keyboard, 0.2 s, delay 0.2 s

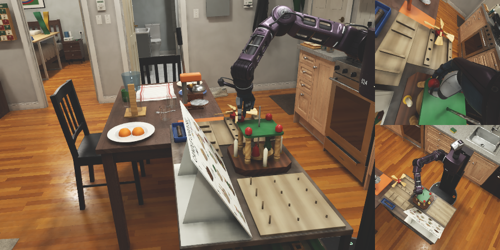R 182 451 1074, -10 97 -24, 35 26 90, 22, tips 13 21 104, 21 54 106, 5 56 105, -8 36 47, -18 35 43. Base. Camera 617, -2 40 91, 100 5 0

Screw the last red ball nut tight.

> q24 z13 thumb 1 1 0 ring 0 -1 3 little 0 0 2
